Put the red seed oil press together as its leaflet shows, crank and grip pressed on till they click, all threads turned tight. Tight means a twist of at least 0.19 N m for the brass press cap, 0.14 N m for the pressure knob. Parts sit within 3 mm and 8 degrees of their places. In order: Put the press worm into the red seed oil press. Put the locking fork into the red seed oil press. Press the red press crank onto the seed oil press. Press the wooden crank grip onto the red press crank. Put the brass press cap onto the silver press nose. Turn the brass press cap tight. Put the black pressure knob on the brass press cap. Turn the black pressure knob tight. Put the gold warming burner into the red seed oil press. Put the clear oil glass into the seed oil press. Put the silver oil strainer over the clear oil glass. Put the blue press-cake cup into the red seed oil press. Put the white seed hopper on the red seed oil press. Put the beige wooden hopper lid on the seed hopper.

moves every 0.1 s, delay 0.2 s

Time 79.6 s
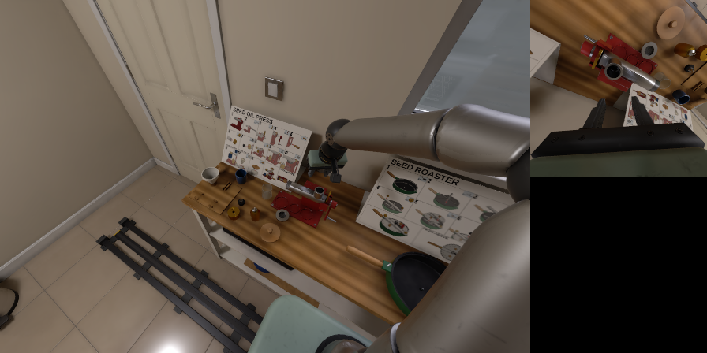C549 R548636369498596527400500491046e573535278 E529549

B500504500
B500513500
B500524500
B501535500
B501545499
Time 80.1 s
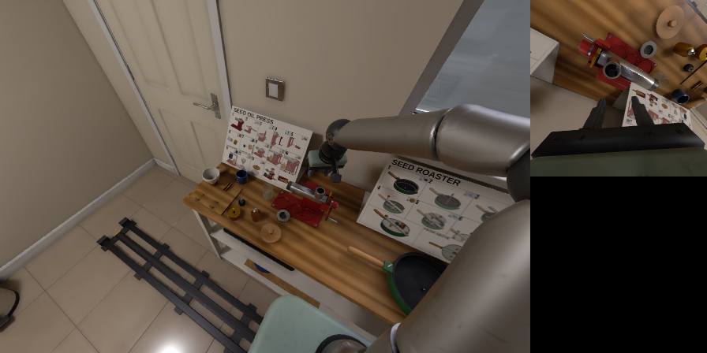C549 R548636369498596527400500491046e572535279 E529549

B500553499
B501558500
B501562500
B501564499
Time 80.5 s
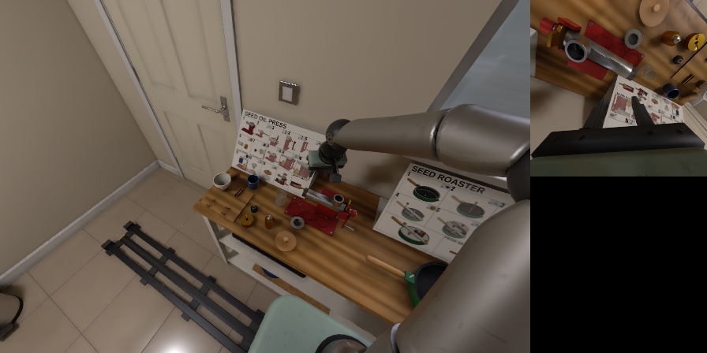C549 R548636369498596527400500491046e571535280 E529549

B501565499
B500563499
B501559500
B501552500
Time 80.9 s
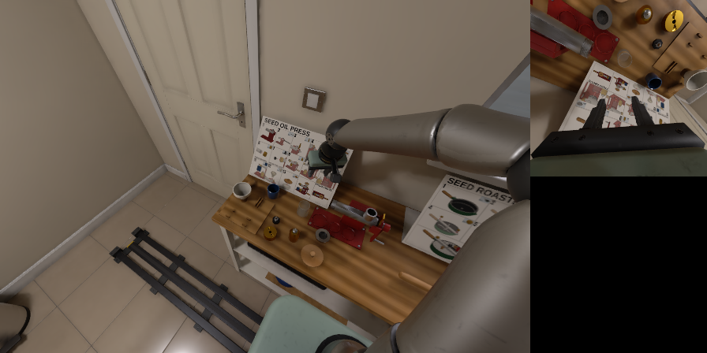C549 R548636369498596527400500491046e570535279 E529549

B500544500
B500535499
B501526499
B501515500
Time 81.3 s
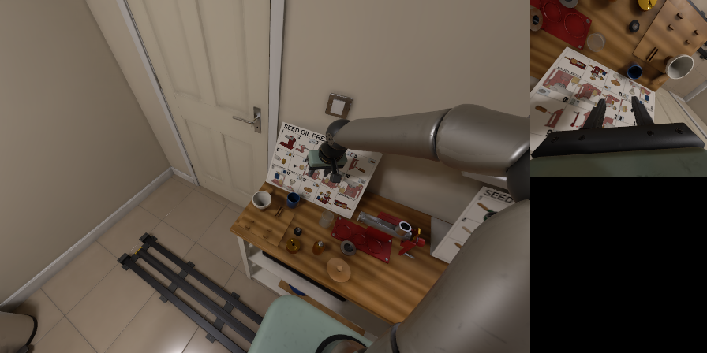C549 R548636369498596527400500491046e572535279 E529549

hold
hold
hold
hold
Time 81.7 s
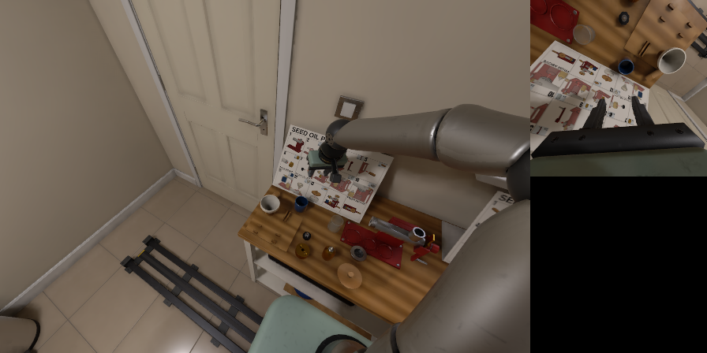C549 R548636369498596527400500491046e574535278 E529549

hold
hold
R495509504496505500500
R488518508492511500500
R482528513488517501500
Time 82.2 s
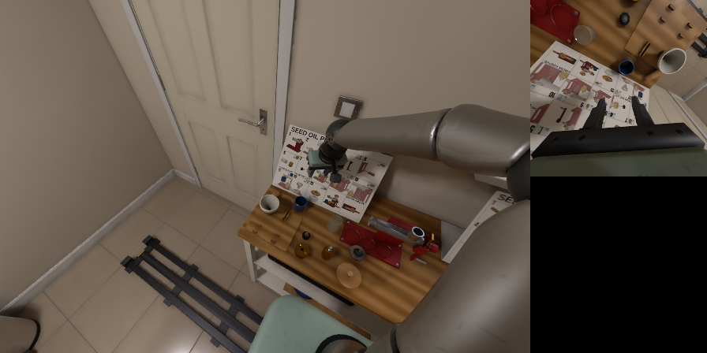C549 R548636369498596527400500492046e573536280 E529549

R478533515485521502500
R475536516484523503500
R474536516484523504500
R474535516485523506500
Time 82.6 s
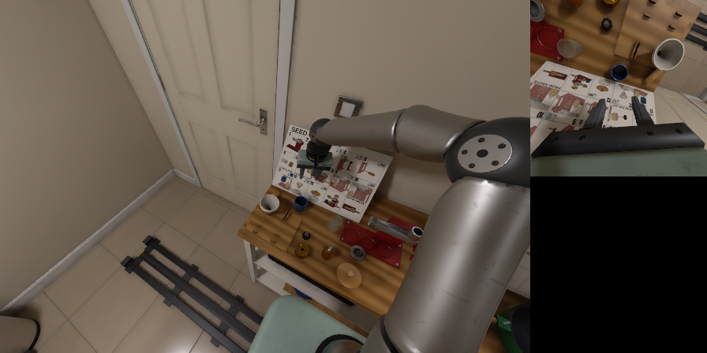C549 R539649375500600507402499520046e568549300 E529549

R474535517485523507500
R473534518486523508500
R473534518487523509500e495552530
R474533516489520509500
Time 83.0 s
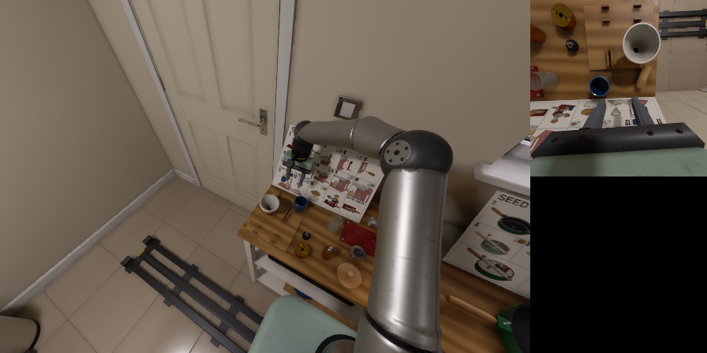C549 R528664382490598484415500553046e563570317 E529549

R478530513491517508500
R485524507495511505500
R493518501
R498509499500501501500
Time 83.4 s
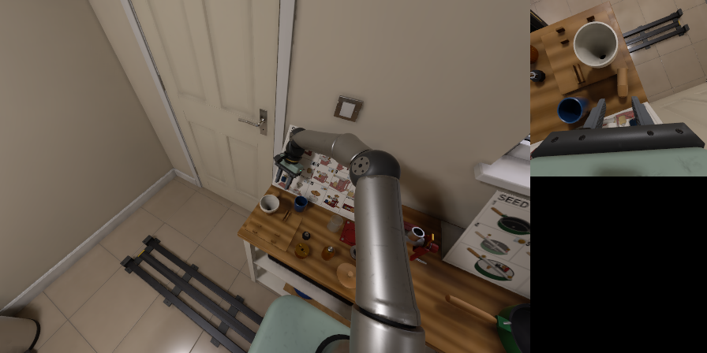C549 R517678388472592474434501575046e561588326 E529549

hold
hold
hold
hold
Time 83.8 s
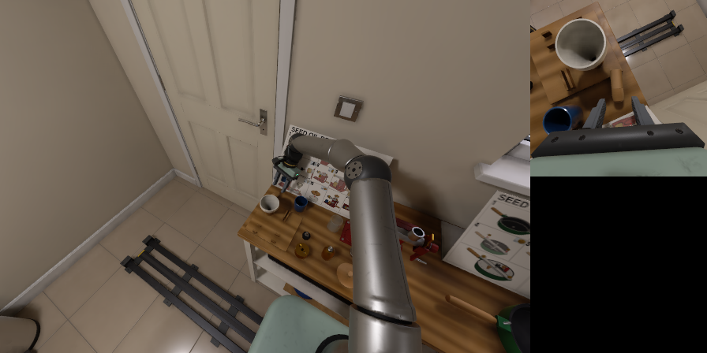C549 R516682388471592474436501576046e561589326 E529549

R496508497500499501500
R493516493
R492519492499499501500
R493518493
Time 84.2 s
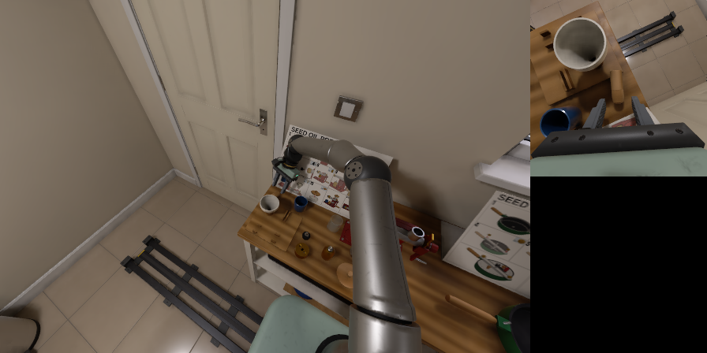C549 R514685387470592474435500576046e561591327 E529549

R494515495500500501500
R496510496
R499505498
hold
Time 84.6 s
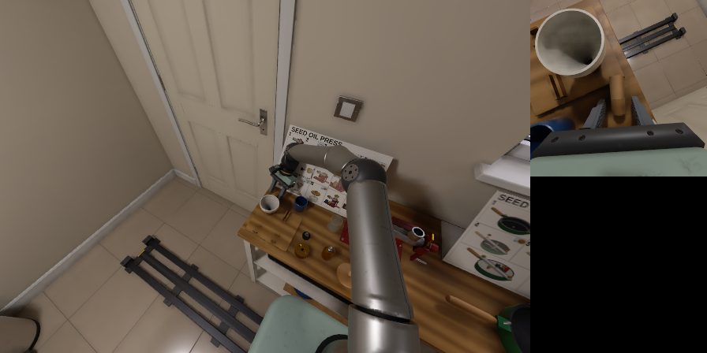C549 R512692385469591473434500575046e560593328 E529549

hold
R500500500500500500460
R500500500500500500460
R500500500500500500460
hold
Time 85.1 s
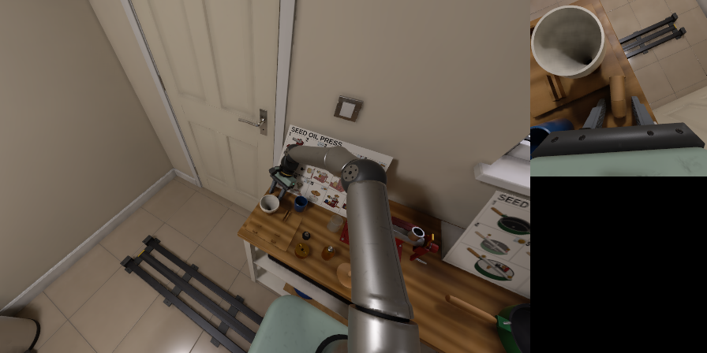C549 R512692384469591473434500576027e560594328 E529549

hold
hold
R500487501
R501472502500501500500
R506460506501503500500
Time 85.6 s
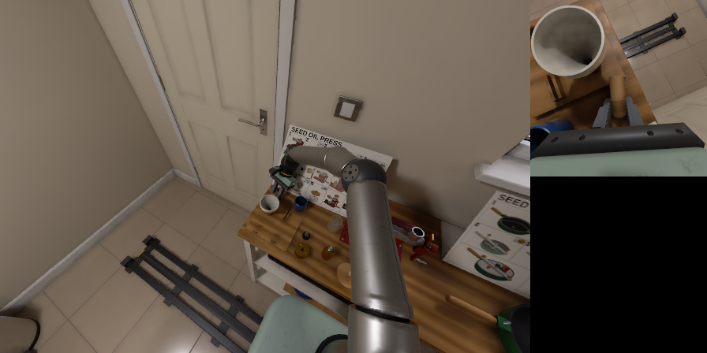C549 R512690384469591473434500576025e560592327 E529549

R510454510502506501500e511476491
R513450513502507501500
R516450514502508501500
R519450512502509501500
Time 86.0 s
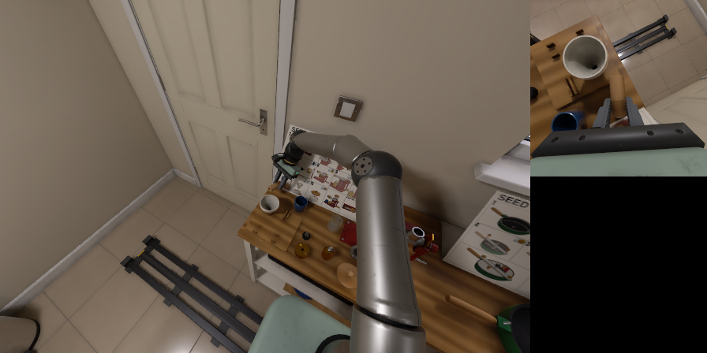C549 R516671389466592478440497580025e564581323 E529549

R524453507502509501500
R532461498502510501500
R539472488502510500500
R545484480503509500500e530470469
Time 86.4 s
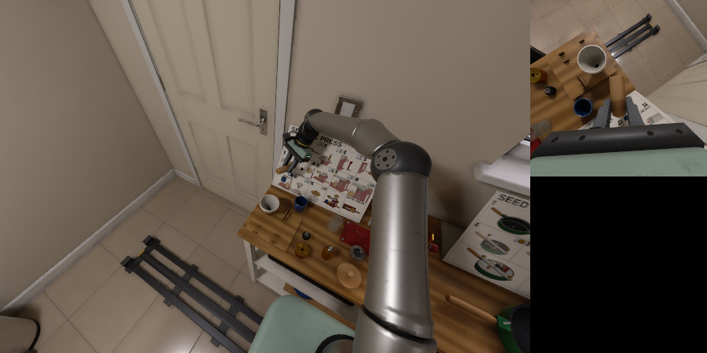C549 R527650391463592486453494588025e570569315 E529549

R546494474503509500500e531473467
R547499472502508500500e527476467
R546499471502508500500e523478468
R546500471502508500500e521480467
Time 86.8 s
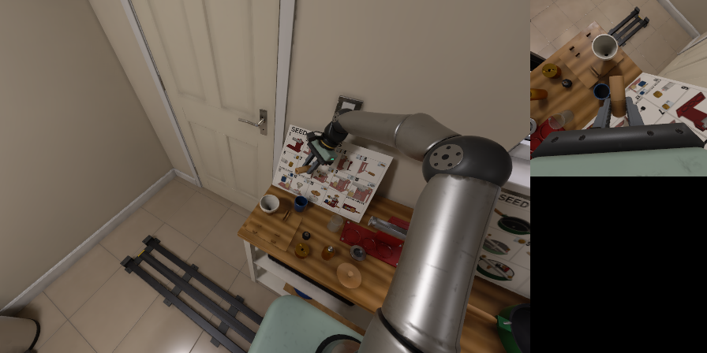C549 R547646381461592496465490593025e582556301 E529549

R547500471502508499500e518483468
R546500471502508499500
R546499471502508500500
R546499471502508500500
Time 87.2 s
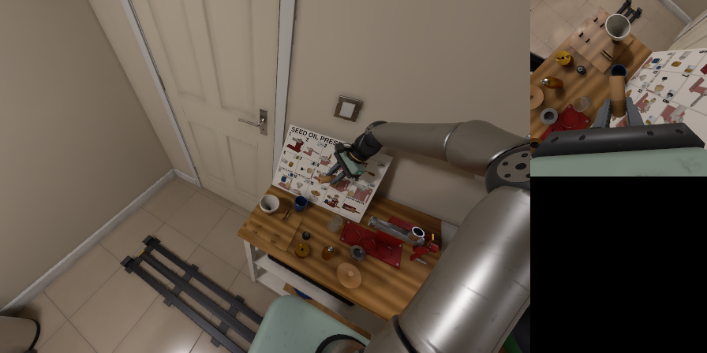C549 R567646368462592504477486596025e591548286 E529549

R546500471502508500500
R546500471502508499500
R547500471502508499500e512494472
R546500472502508500500e513496473
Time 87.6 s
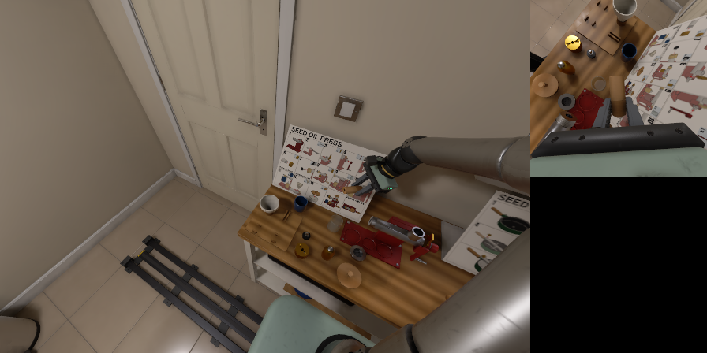C549 R588646355463592512489483598025e595543273 E529549

R547500471502508500500e511497474
R547499471502508499500e510498475
R546499471502508499500
R546500471502508500500
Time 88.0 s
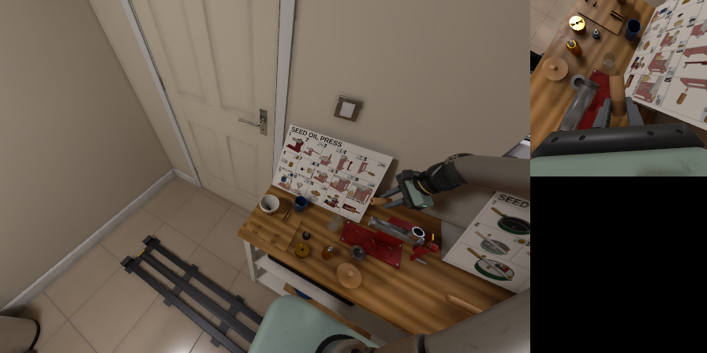C549 R609646343466592520502480598025e601542261 E529549

R546500471502508500500
R547500471502508500500
R547500471502508499500
R547500471502508499500
